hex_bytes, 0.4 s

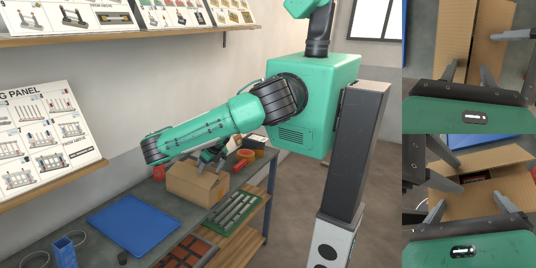R 38 699 1246, -43 70 -57, -80 0 61, 110. L 20 676 1192, -32 92 22, 60 2 80, 54. Base. Camera 1619, 0 39 92, 100 -1 0

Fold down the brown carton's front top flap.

8047FF80280080080000478582E8F57FC8847F9844800800800
